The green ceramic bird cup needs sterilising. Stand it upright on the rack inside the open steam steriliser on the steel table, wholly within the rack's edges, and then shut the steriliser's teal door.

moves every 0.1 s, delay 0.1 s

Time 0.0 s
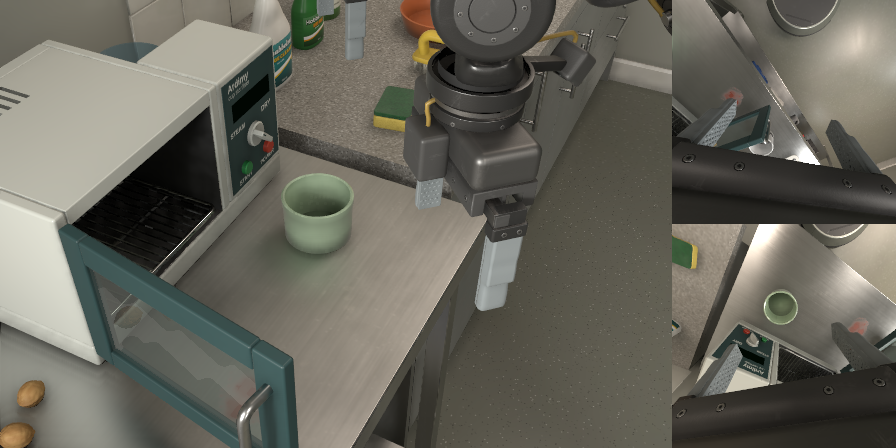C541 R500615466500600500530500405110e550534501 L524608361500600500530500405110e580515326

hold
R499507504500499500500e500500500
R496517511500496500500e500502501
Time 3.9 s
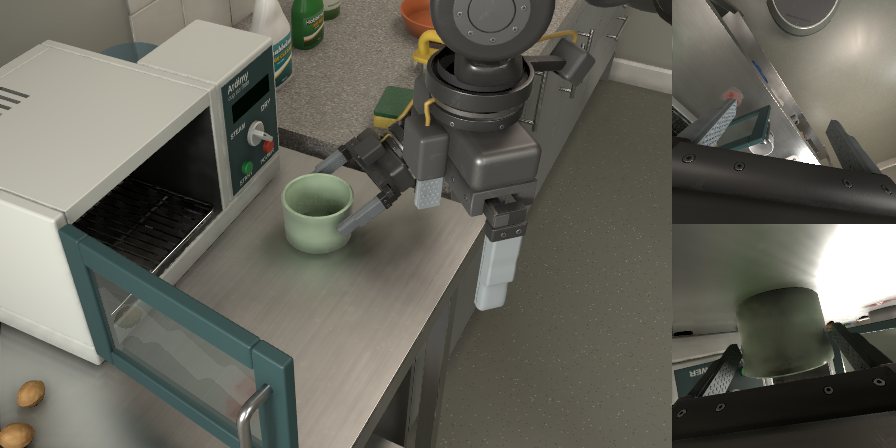C541 R491688468421547461544500410110e563605528 L524608361500600500530500405110e580515326

R491504496
hold
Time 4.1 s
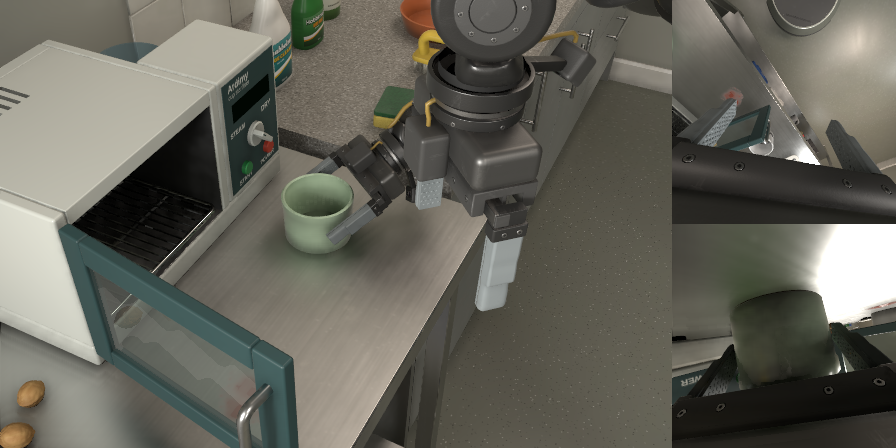C541 R489689467421547461544500410110e562606528 L524608361500600500530500405110e580515326

hold
R501500500500500500478
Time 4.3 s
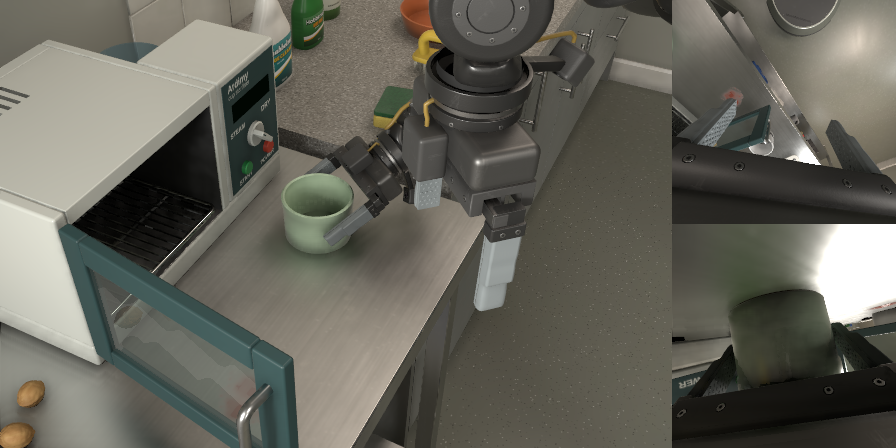C541 R489689467421548461544500410110e562606528 L523608361500600500530500405110e580515326

hold
hold
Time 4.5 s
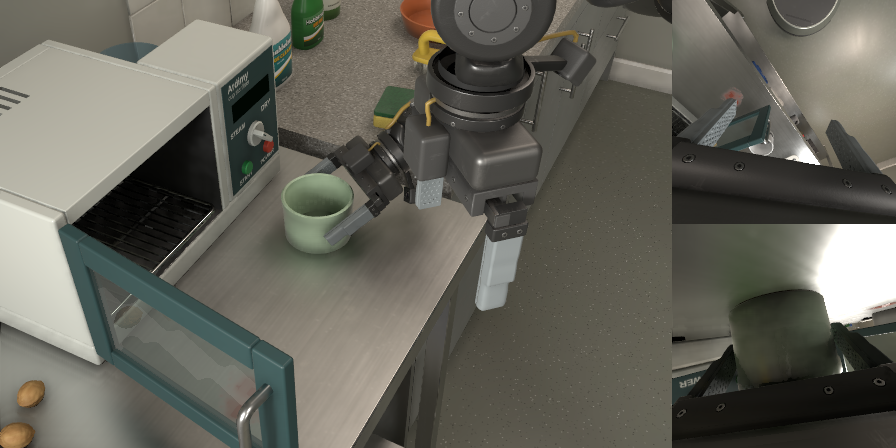C541 R489689467421548461544500410110e562606528 L524608361500600500530500405110e580515326

hold
hold
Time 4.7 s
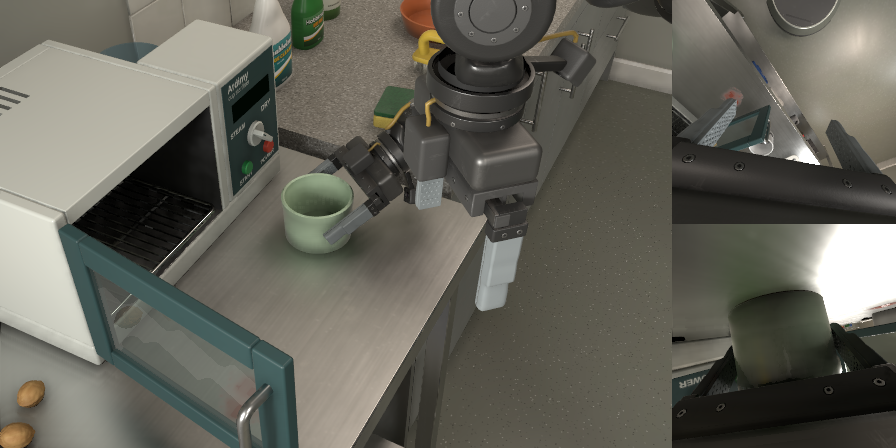C541 R489689467421548461544500410103e562606528 L524608361500600500530500405110e580515326

hold
R498488498
R495475495500502500500
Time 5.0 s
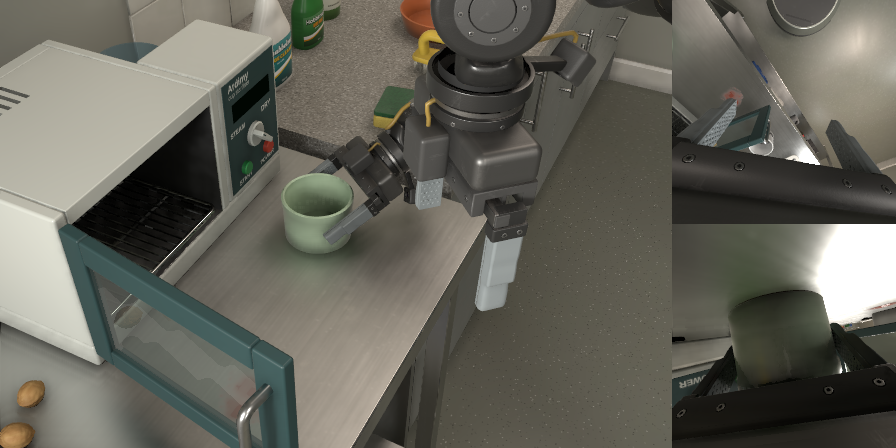C541 R489689467421548461544500410103e562606528 L524608361500600500530500405110e580515326

R488465489500505500500
R482465481500507500500
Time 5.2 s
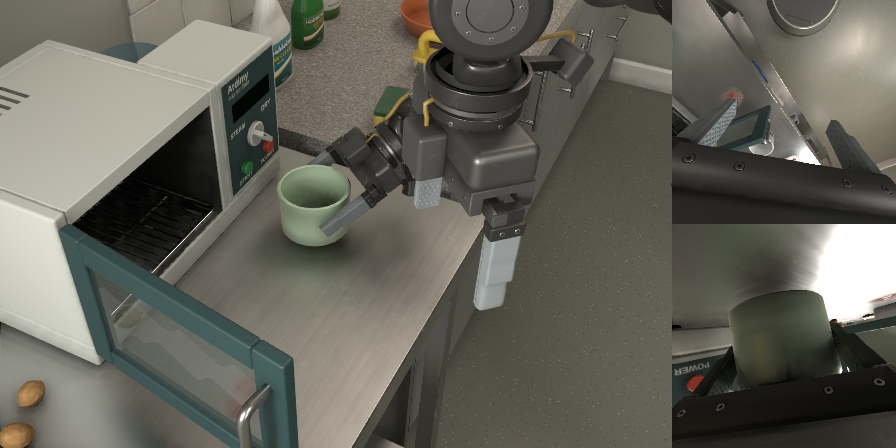C541 R487683466421548463542500409103e563603529 L523608361500600500530500405110e580515326

R473474473500510500500
R466486466500512501500
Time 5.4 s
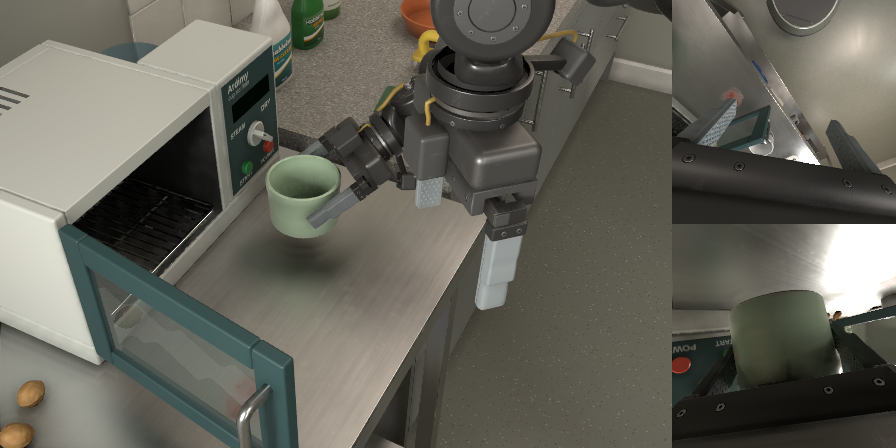C541 R481675460418548470535500406103e560603528 L524607361500600500530500405110e580515326

R462494463500514501500e462530474
R461495463500514500500
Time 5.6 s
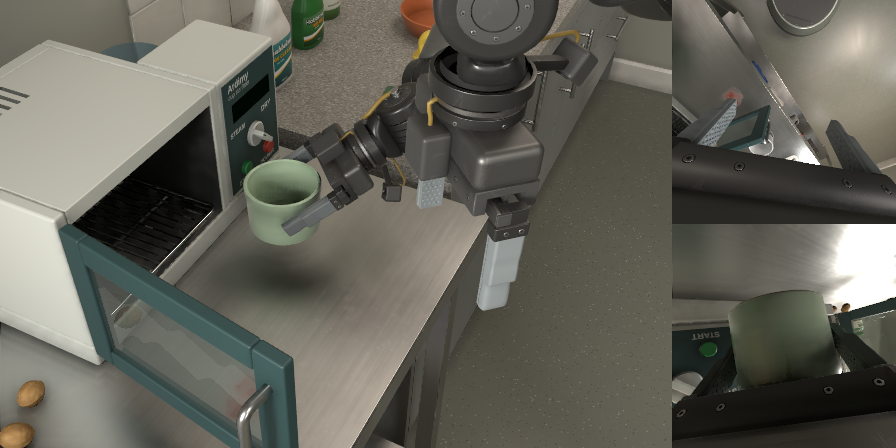C541 R475674454416548476528500404103e557606525 L524608361500600500530500405110e580515326

R462494462500514500500
R465494463500514500500
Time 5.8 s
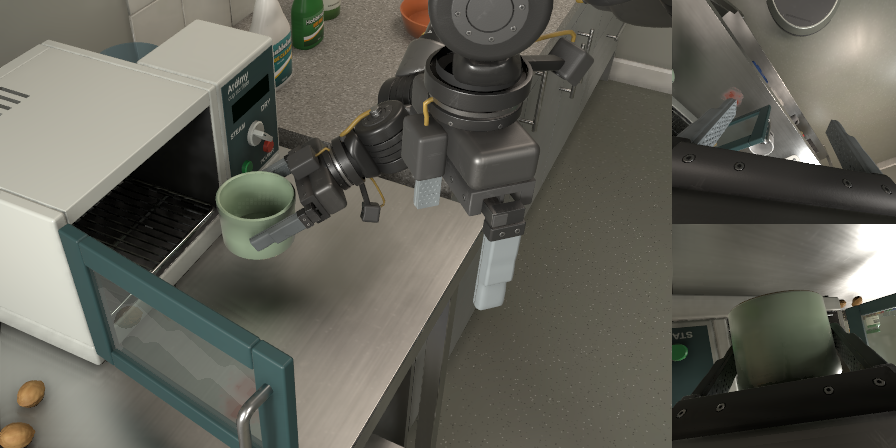C541 R467673446414548485517500402103e548612519 L523608361500600500530500405110e580515326

R472495469500512500500
R478496476500509501500
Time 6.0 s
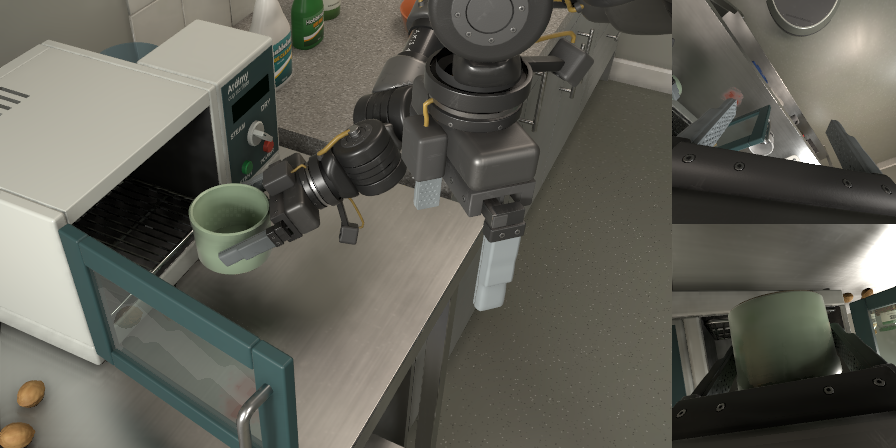C541 R460672439413548494507500400103e540618511 L523608361500600500530500405110e580515326

R488498488
hold
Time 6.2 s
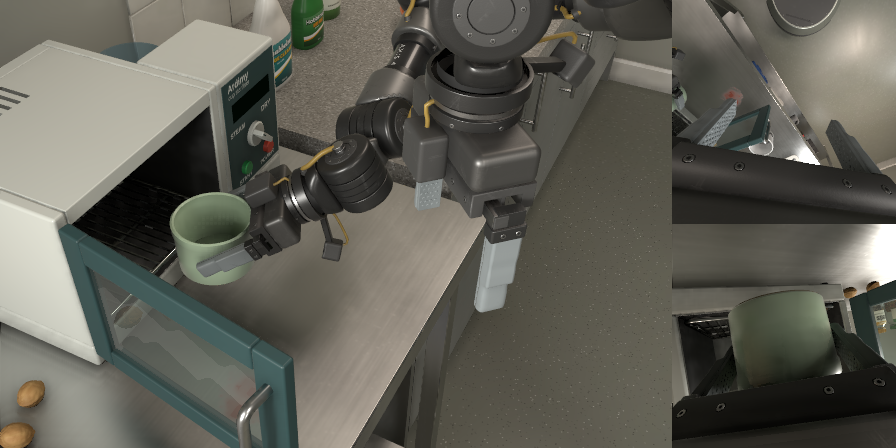C541 R456672434412548498502500400103e535622504 L523608361500600500530500405110e580515326

R501498501499500500500
hold
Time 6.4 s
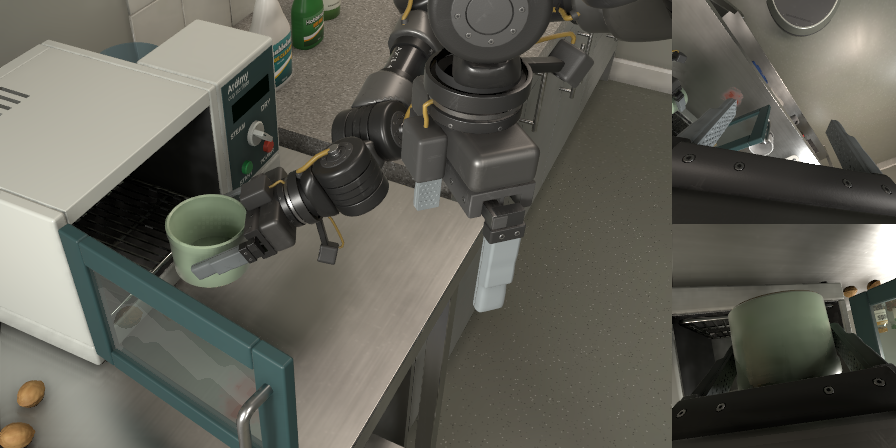C541 R455672434412548499502500400103e534622503 L523608361500600500530500405110e580515326

R501499499500500500500
R499499499
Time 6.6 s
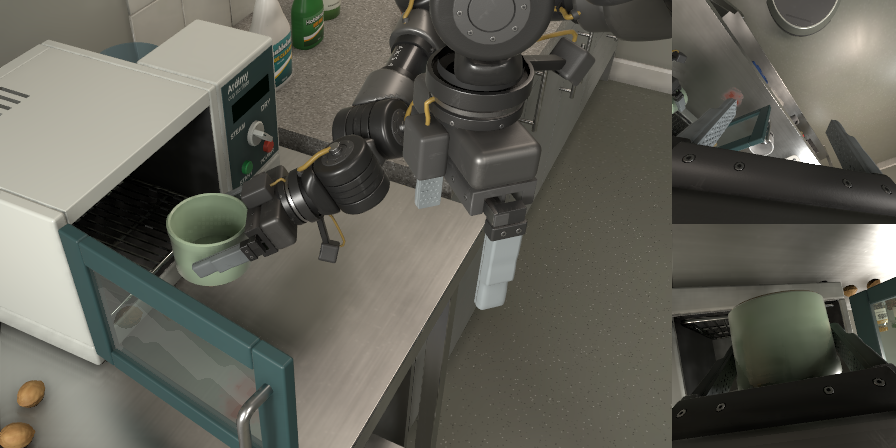C541 R455672435412548498502499400103e534622503 L524608361500600500530500405110e580515326

R489500504501502500500
R478500510501505500500
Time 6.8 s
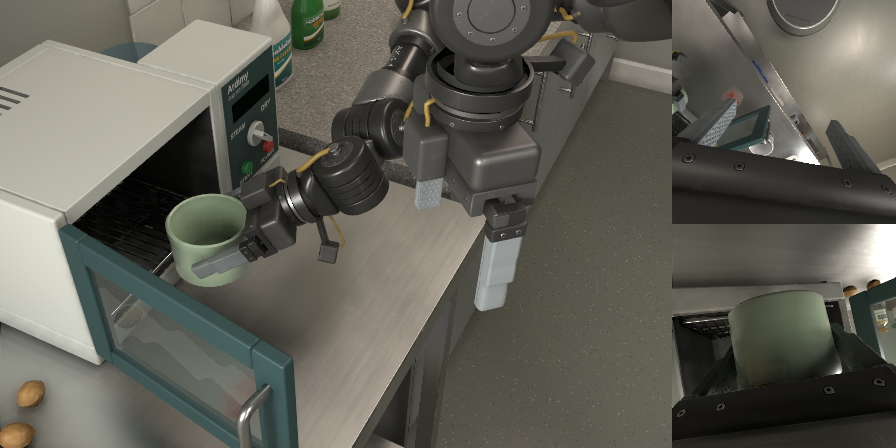C541 R455672434412548499502500400103e534622503 L524608361500600500530500405110e580515326

R468500513500506500500e490501489
R462499515500507500500e489501487
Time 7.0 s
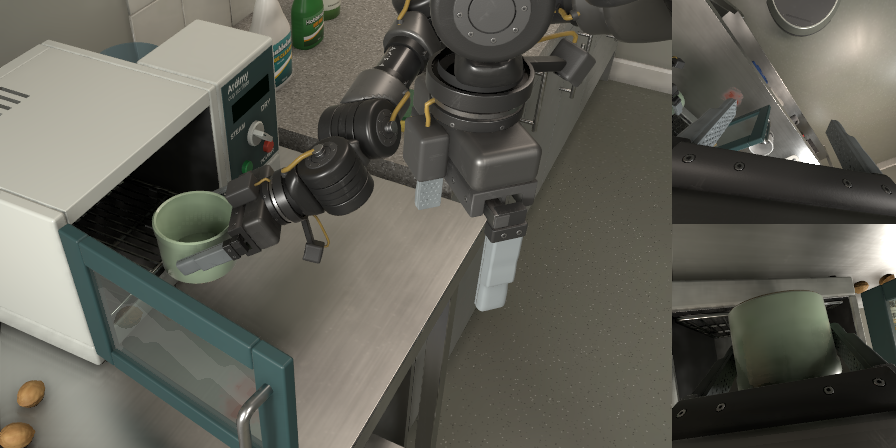C541 R449672437412548503497501400103e533623501 L524608361500600500530500405110e580515326

R459499516500508500500e488502484
R461500516500508500500
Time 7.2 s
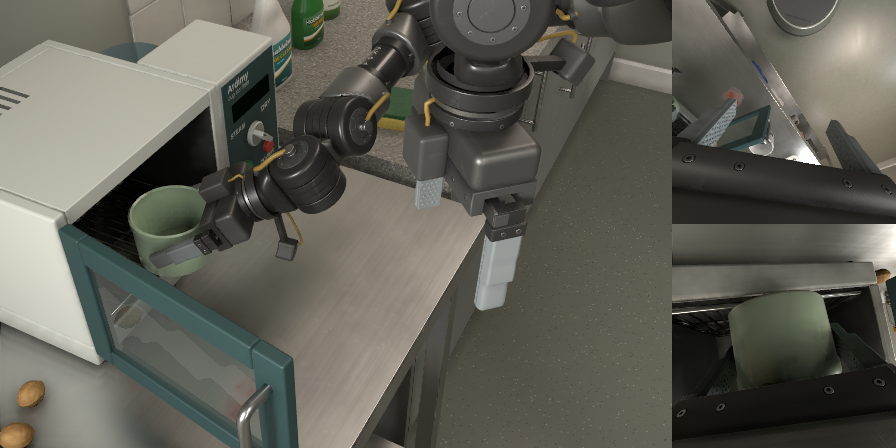C541 R440672440413548507492501400103e531623499 L523608361500600500530500405110e580515326

R461499516500508500500
R461499516500507500500
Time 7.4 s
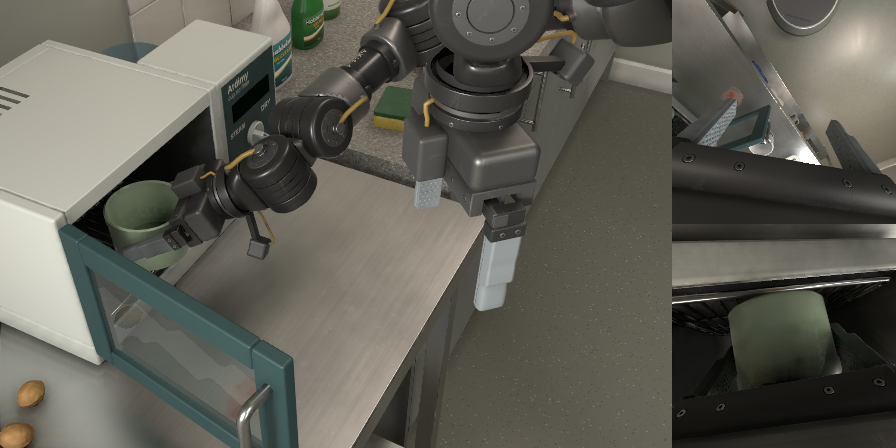C541 R431673444413548512486500401103e528624495 L523608361500600500530500405110e580515326

R466500514500506501500
R472501512500506501500
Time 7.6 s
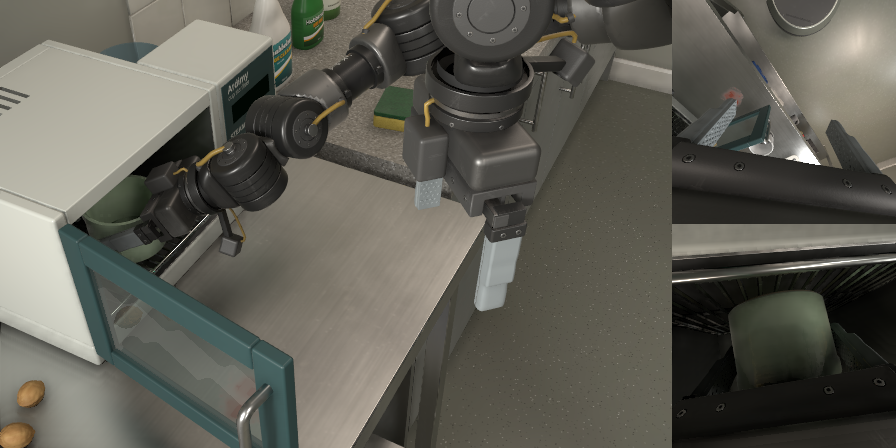C541 R421673448414548518480500402103e524625488 L523608361500600500530500405110e580515326

R484504507
R495505502
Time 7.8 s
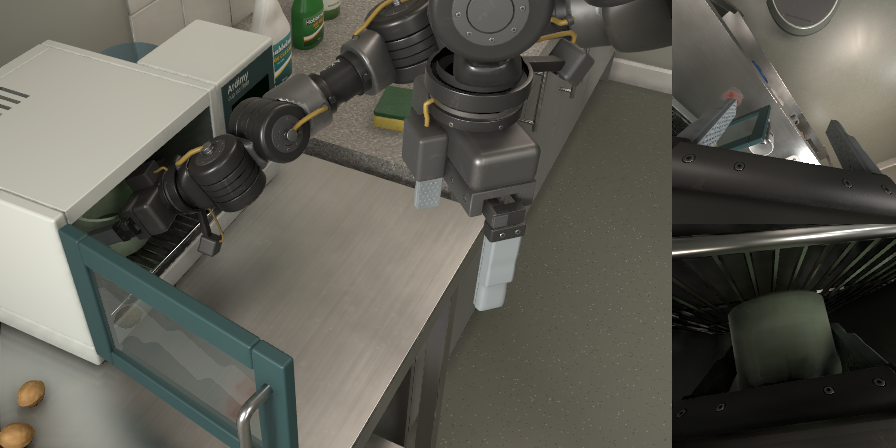C541 R418674449415548520477500403103e523626486 L523608361500600500530500405110e580515326

R501503500
hold
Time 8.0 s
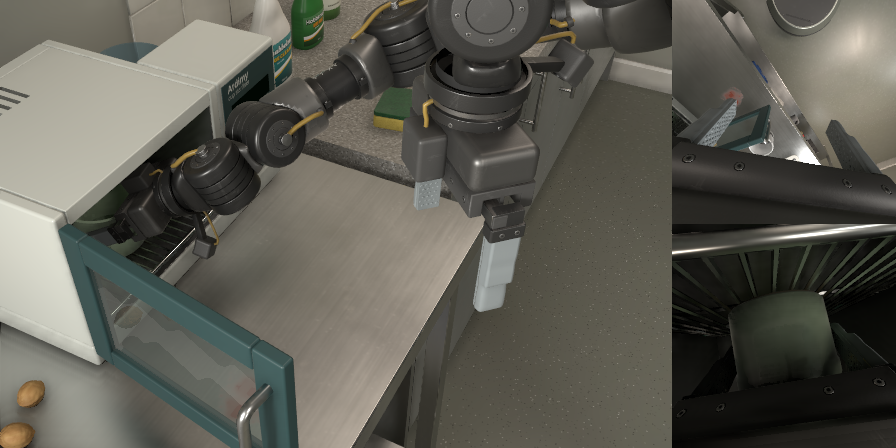C541 R417675449414548520477500403103e523626485 L523608361500600500530500405110e580515326

hold
hold
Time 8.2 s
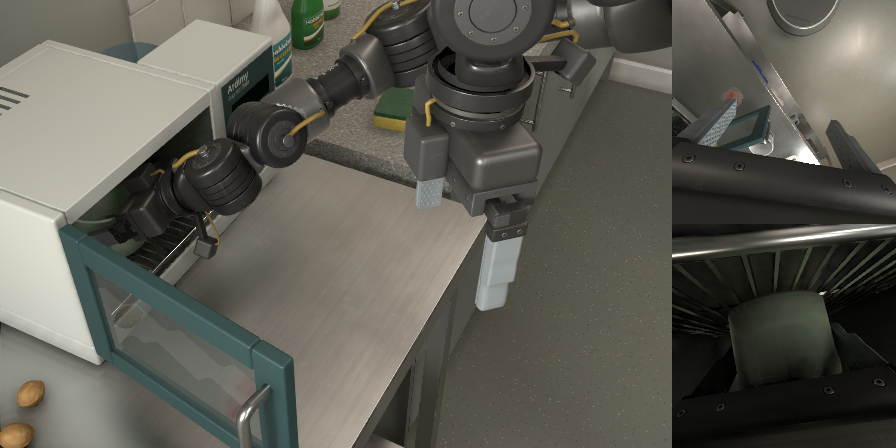C541 R417675449414548520477500403103e523626484 L524608361500600500530500405110e580515326

R500502500500500499510
R501503500
R511500498
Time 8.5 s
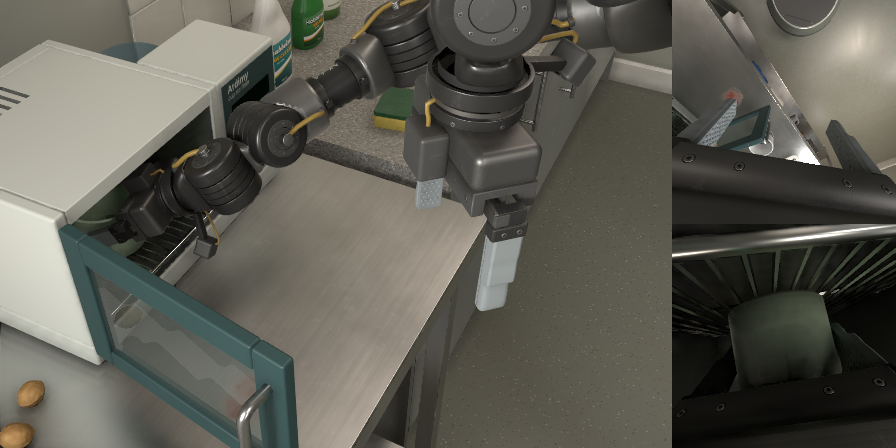C541 R417675449415548520477500403103e523626485 L524608361500600500530500405110e580515326

R522497495e506497513
R530492493
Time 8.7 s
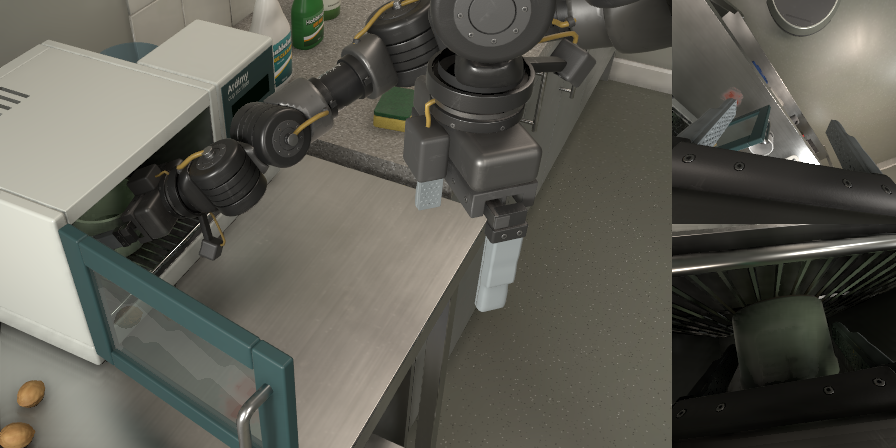C541 R420675449415548520477500403110e523627485 L523608361500600500530500405110e580515326

R535491490500498500500
R537490483500493499500
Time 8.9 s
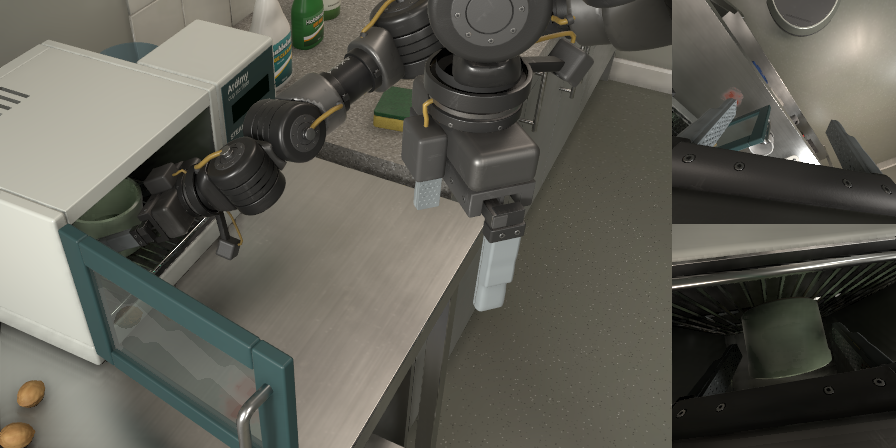C541 R427673447415548520477500403110e525626489 L523608361500600500530500405110e580515326

R537489477500488497500
R536490474500484496500e511492519
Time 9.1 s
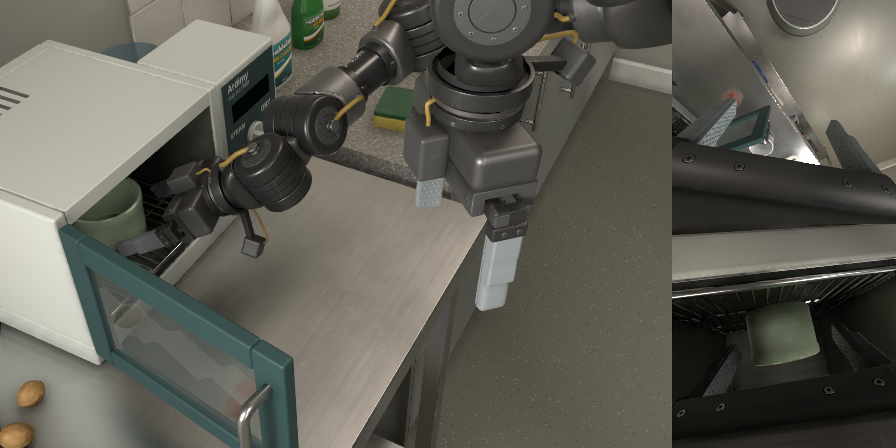C541 R435671443414549514484500401110e528625493 L524608361500600500530500405110e580515326

R533491474500484497500e509491517
R528492478500486497500e507493512
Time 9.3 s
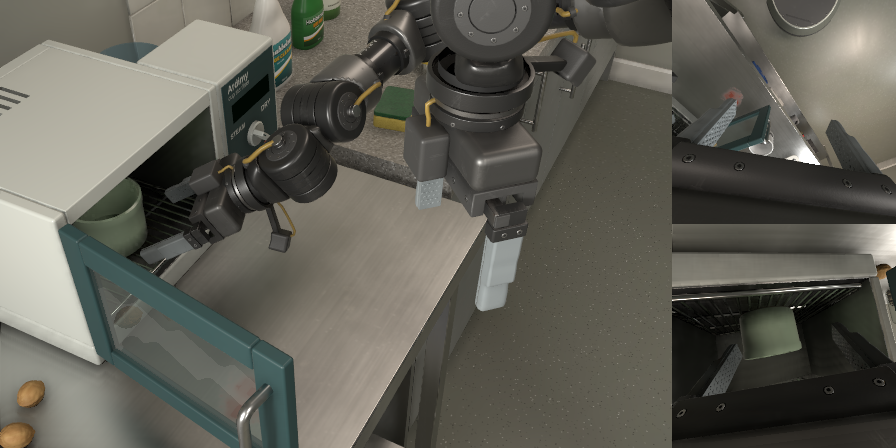C541 R442669438414551504495501400110e530624497 L524608361500600500530500405110e580515326

R522494482500489497500e505496509
R512496490500493498500e502496505
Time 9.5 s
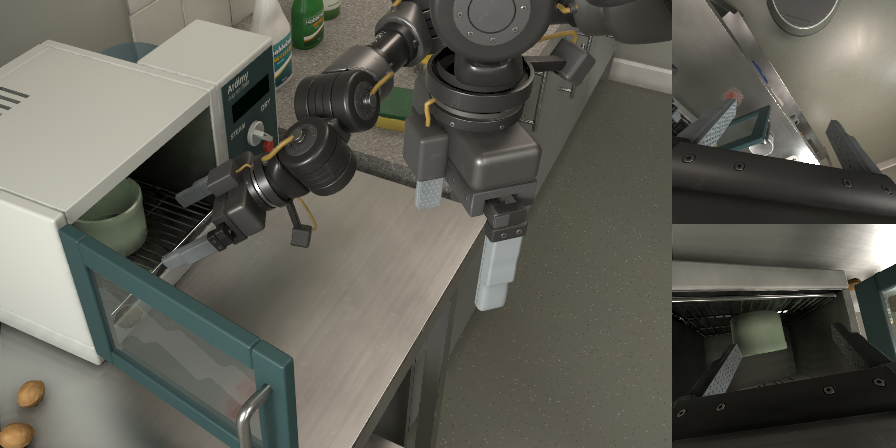C541 R448667434415553496505501400110e532622500 L524608361500600500530500405110e580515326

hold
hold
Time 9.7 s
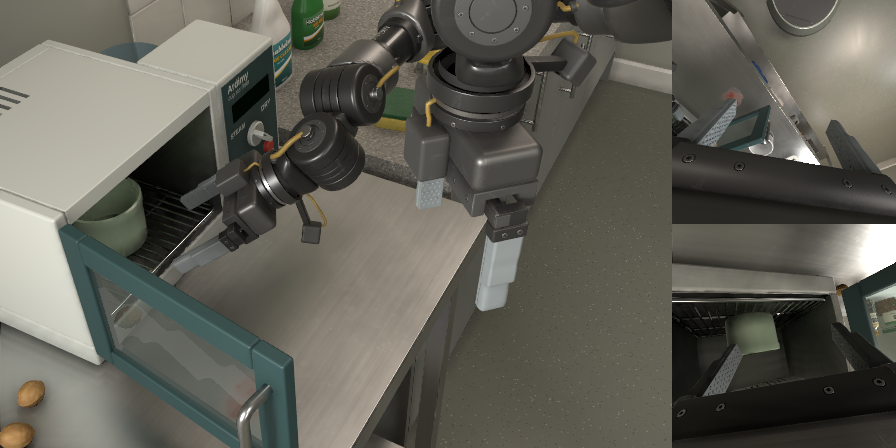C541 R450667432416554493509501400110e532622501 L524608361500600500530500405110e580515326

hold
R504492490499496500490
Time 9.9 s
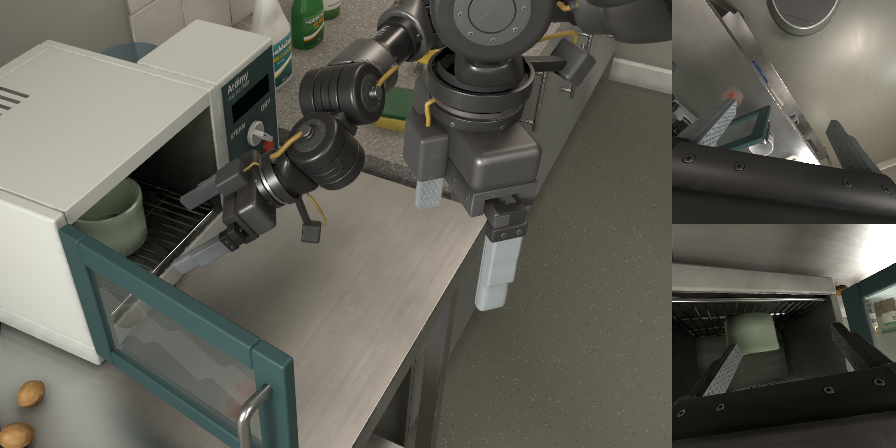C541 R450667432416554493509501400110e532621501 L524608361500600500530500405110e580515326

R509483478499491499472
R513475468500487499500
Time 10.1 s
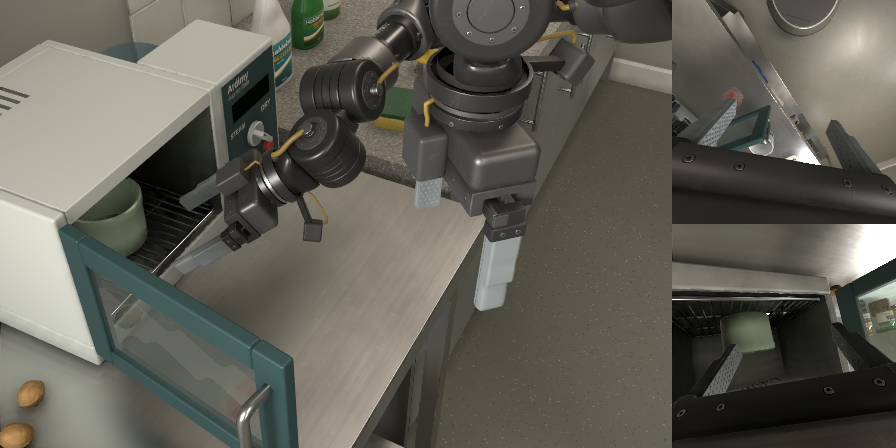C541 R451664428417554487515500401104e532621501 L524608361500600500530500405110e580515326

R516469461500484499460
R518467458501482498500e485484489
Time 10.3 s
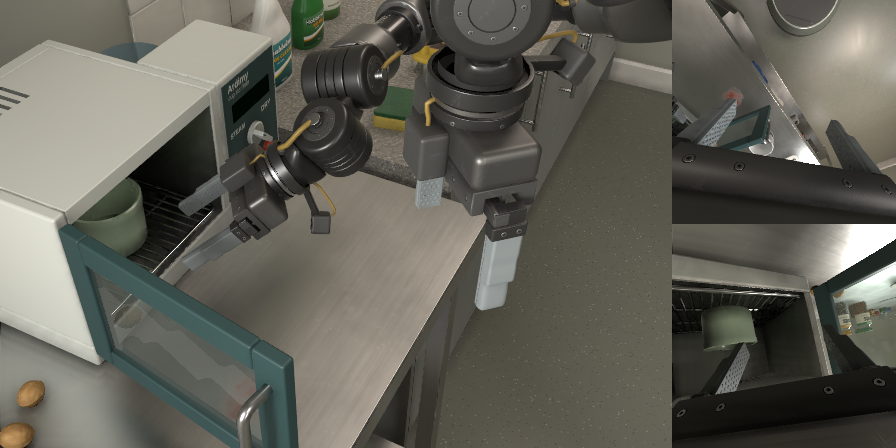C541 R454659422418555481523500403083e531620501 L524608361500600500530500405110e580515326

R518467457501482498470e482482486
R518468456501482497500e480481483
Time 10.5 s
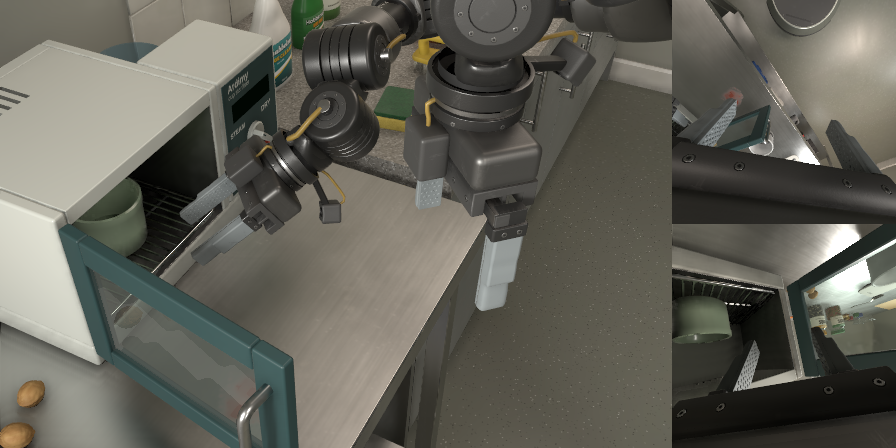C541 R458652413422556470536500407058e528617499 L524608361500600500530500405110e580515326

R518470455501481497478
R517470453502481497500
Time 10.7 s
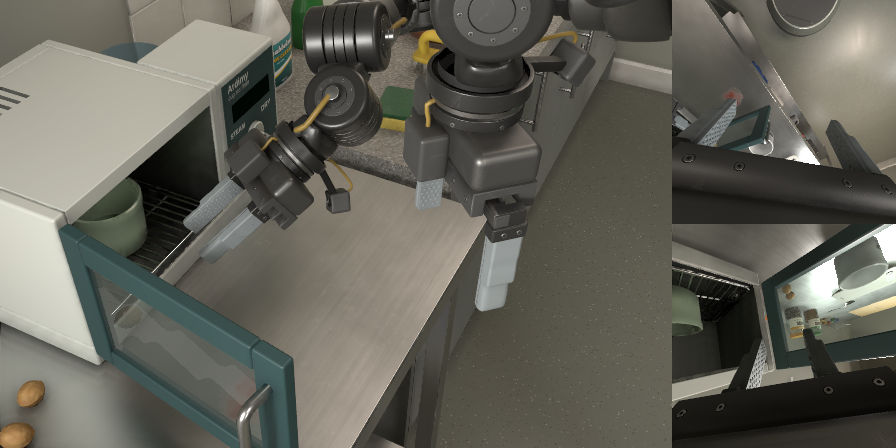C541 R462645404428557461548500412039e524613495 L524608361500600500530500405110e580515326

R518473452502482497478
R518474452502482497500
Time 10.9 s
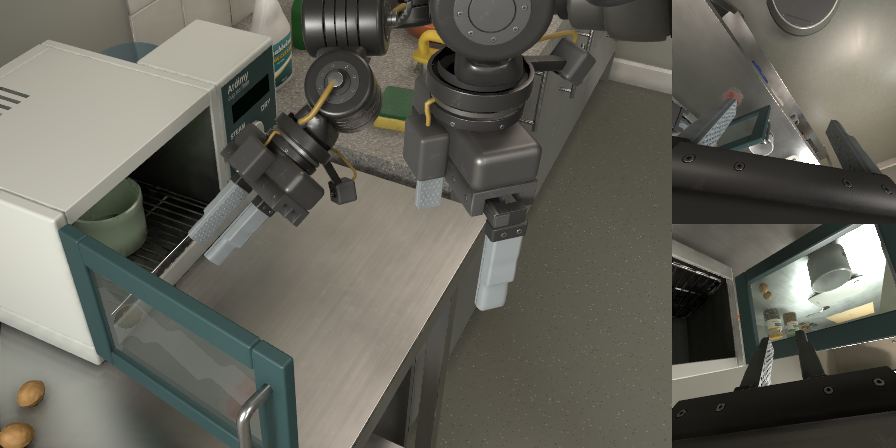C541 R467638392437560450562500421015e517608487 L524608361500600500530500405110e580515326

R516476452503483496485
R508479451503485497500
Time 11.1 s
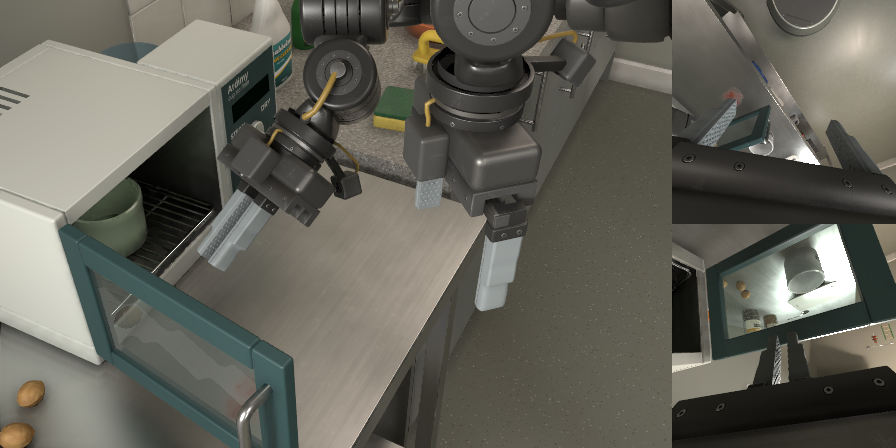C541 R470633382445562444571500430000e513605480 L524608361500600500530500405110e580515326

R498485452502489498500
R486492454501493499500e486491458
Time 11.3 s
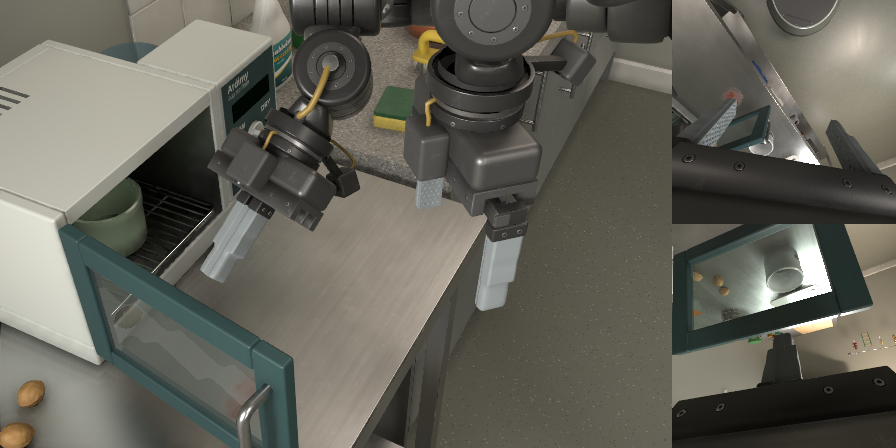C541 R470629371451564441577500436000e510602471 L524608361500600500530500405110e580515326

R477498459e489496460
R474507464e492502466
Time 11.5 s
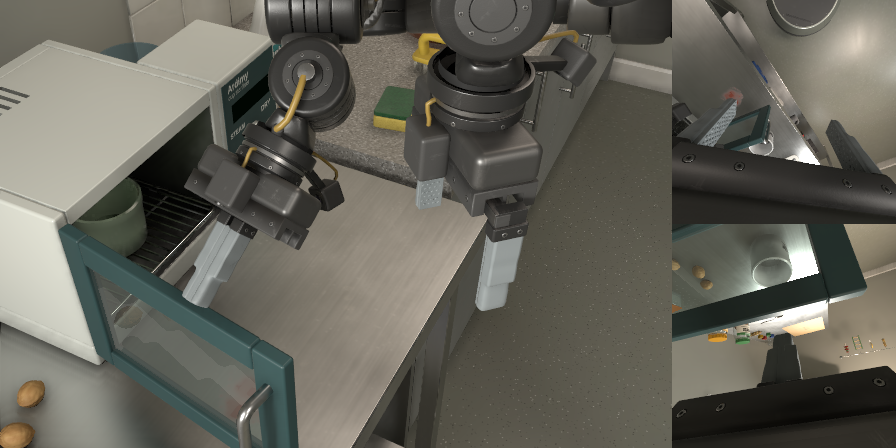C541 R465629362453565440579500438000e507601462 L524608361500600500530500405110e580515326

R479517472
R489525487
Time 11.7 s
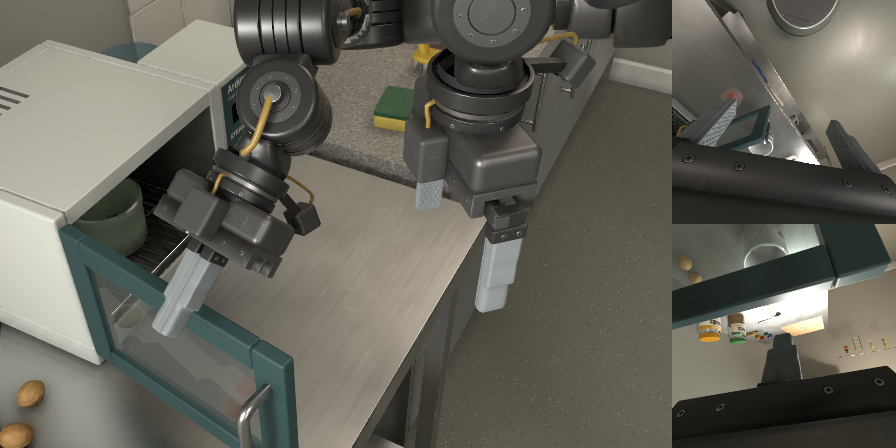C541 R461632356453565440579500439000e506602456 L524608361500600500530500405110e580515326

R501529503500502500500
R514523520500503500500
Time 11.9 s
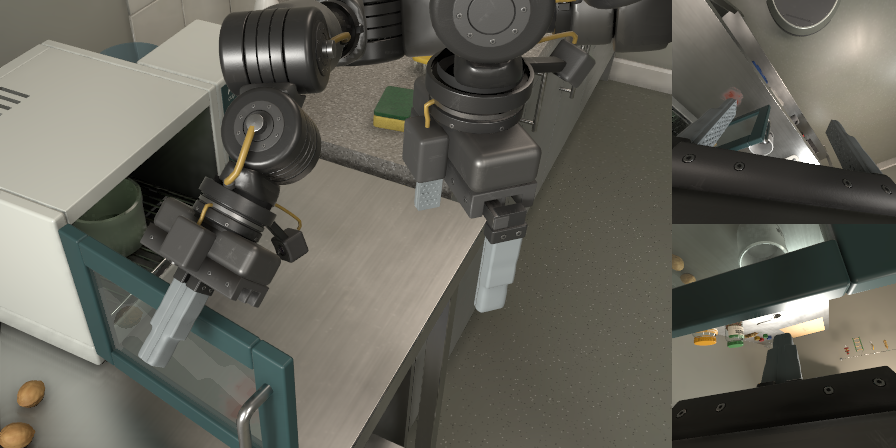C541 R460637355453565440579500438000e506604455 L523608361500600500530500405110e580515326

R523510531499504500500
R527503538500505500500
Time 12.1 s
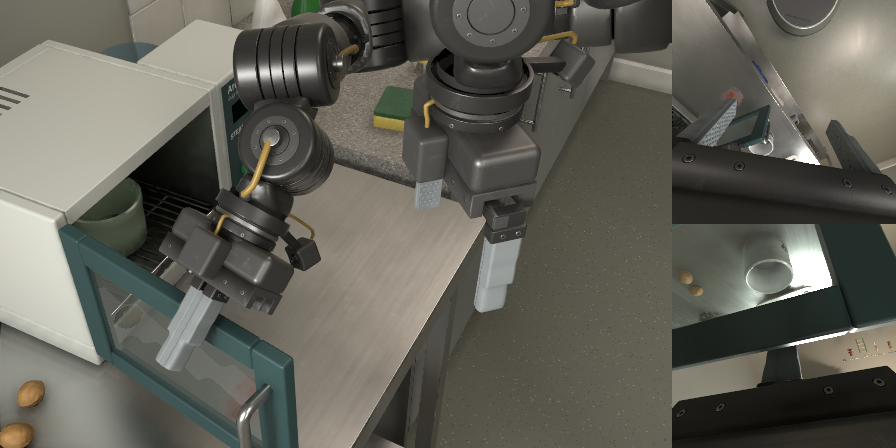C541 R464640360452565441577500436000e507608458 L523608361500600500530500405110e580515326

R527502542501507500500
R525501545501509500500
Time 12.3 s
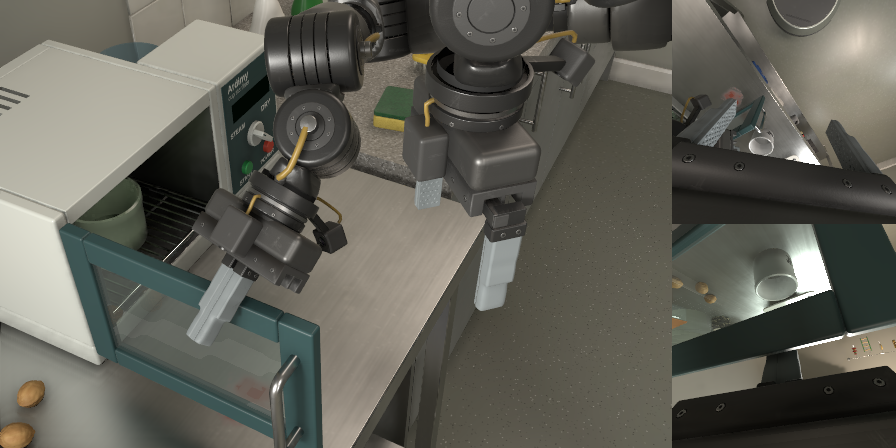C541 R469641368449565443575500433000e509609466 L524608361500600500530500405110e580515326

R523501548500510499500e512491536
R518501552500510499500
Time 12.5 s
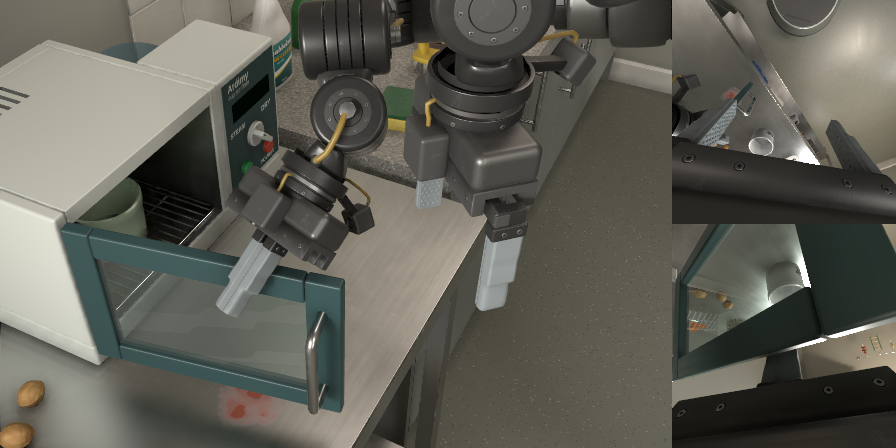C541 R476641380445565448568500427000e513607477 L524608361500600500530500405110e580515326

R512502554501510499500
R506502556501510499500
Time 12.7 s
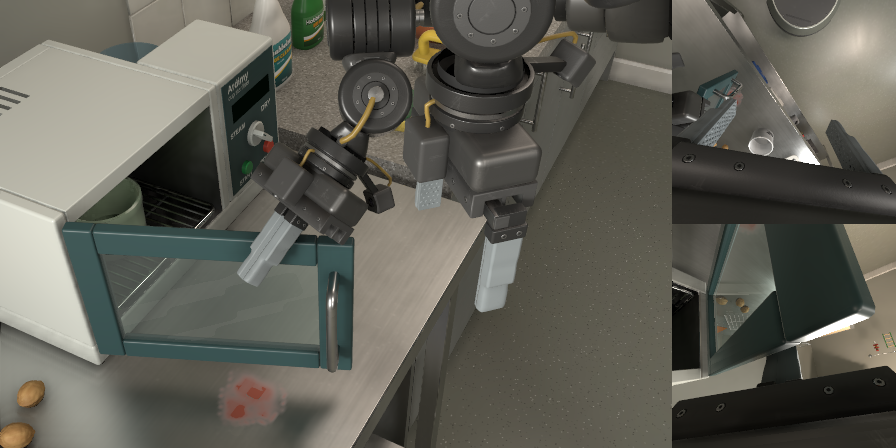C541 R478641389442565451564500423000e514606481 L524608361500600500530500405110e580515326

R501501556501510499500
R495502556501510498500
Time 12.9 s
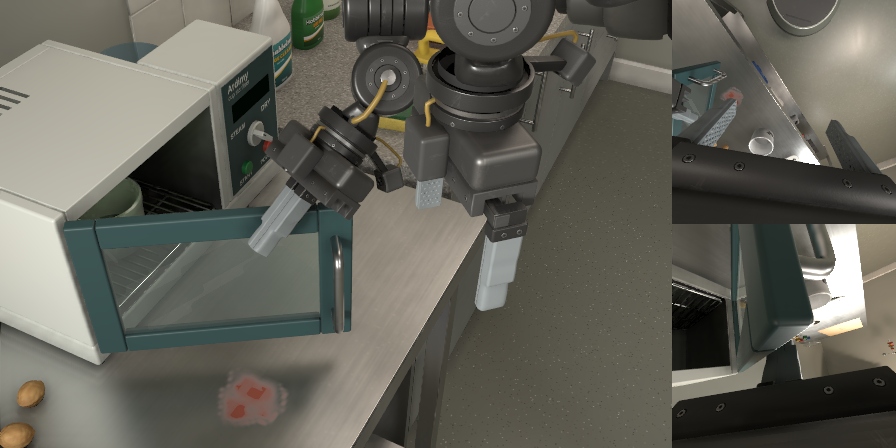C541 R479641400439566456559500419000e518605489 L524608361500600500530500405110e580515326

R489501554501510499500
R484501553501510499500
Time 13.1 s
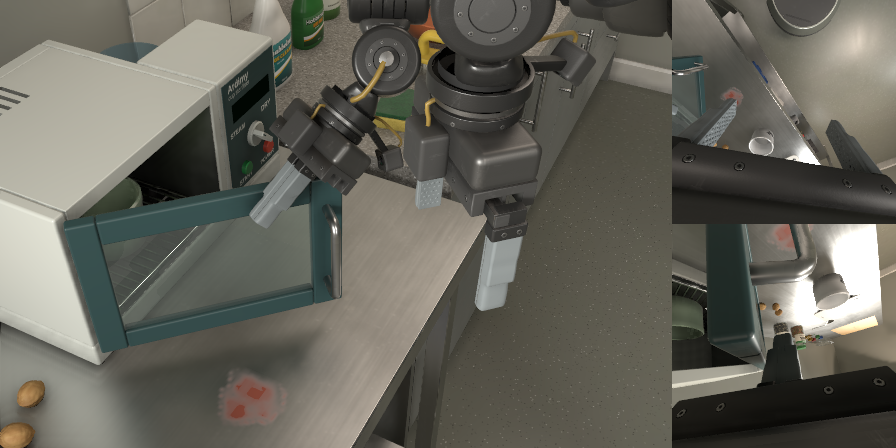C541 R477642412437567460553499415000e524604498 L524608361500600500530500405110e580515326

R481501550500509499500
R479501544500509499500
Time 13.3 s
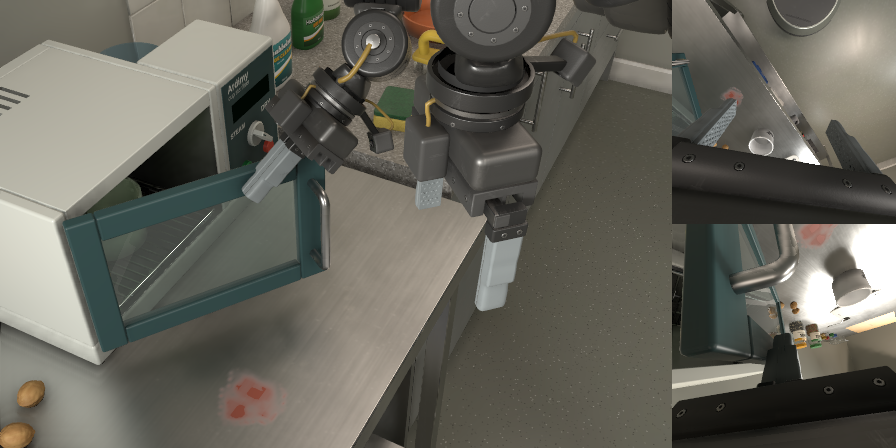C541 R473642423435567465547500412000e529603505 L524608361500600500530500405110e580515326

R477501539501509500500e515493516
R477500532501508500500
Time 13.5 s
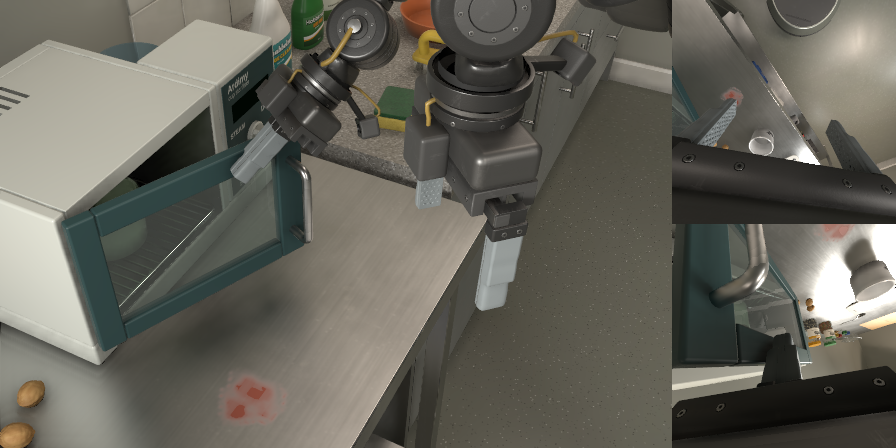C541 R468642434432568471539500408000e535601511 L524608361500600500530500405110e580515326

R477500526500507500500
R480500520500506500500
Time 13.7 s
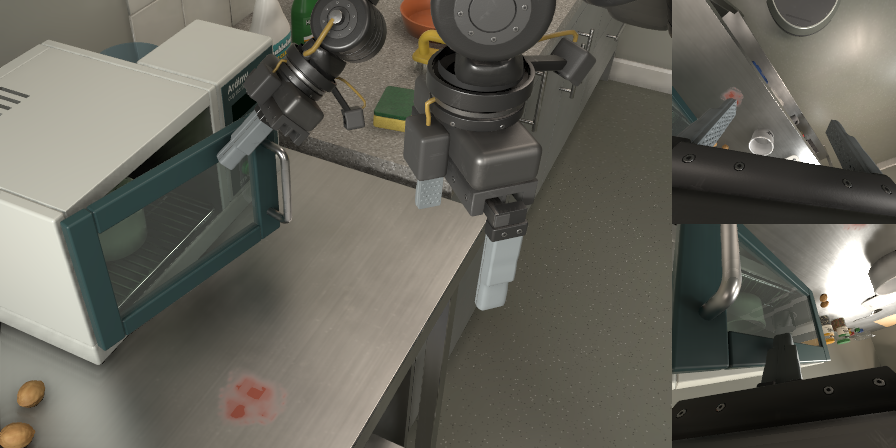C541 R462642439431568474535500406000e537600513 L524608361500600500530500405110e580515326

R482500517500505499500
R485500513500504500500
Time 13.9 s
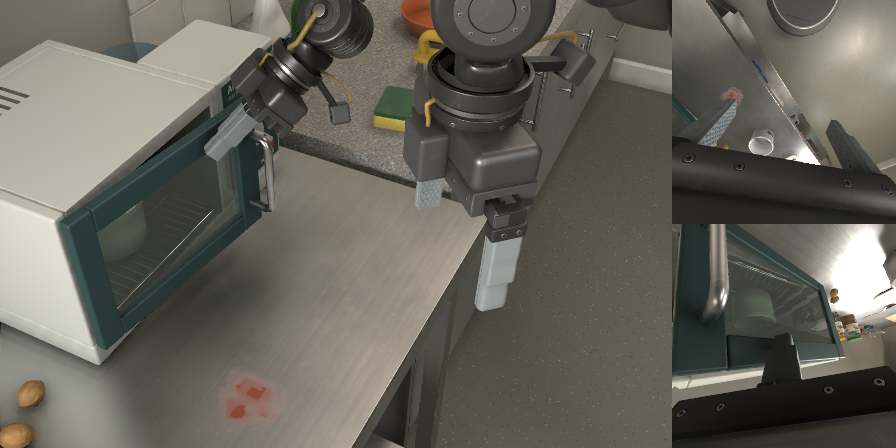C541 R460642442431568476532500405000e537600513 L524608361500600500530500405110e580515326

R488500510500503500500
R493500505
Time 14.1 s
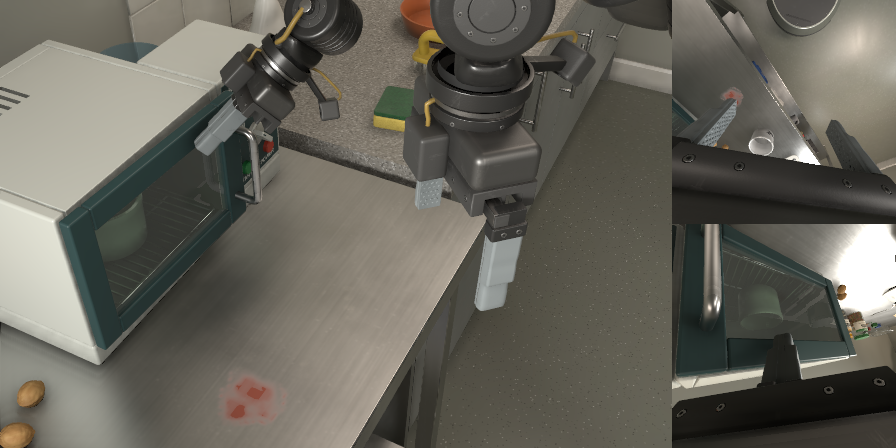C541 R456643445430568478529499404000e537600513 L524608361500600500530500405110e580515326

hold
hold
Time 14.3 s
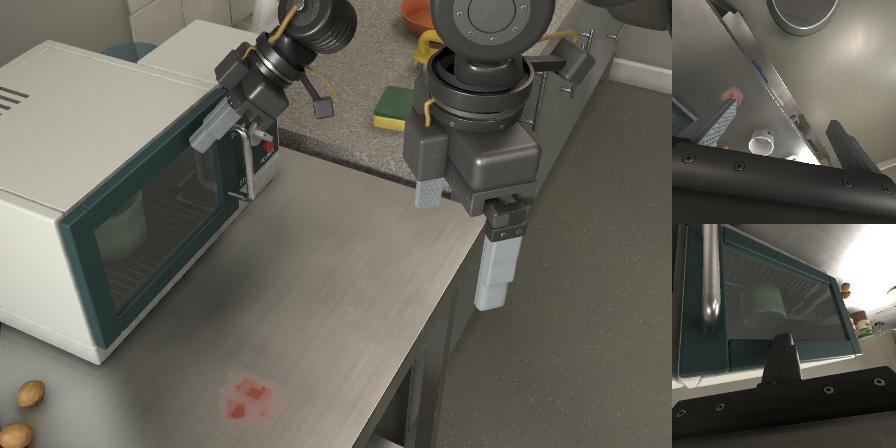C541 R455643446430568478529499404000e537601513 L524608361500600500530500405110e580515326

hold
hold
R507491497501497500524
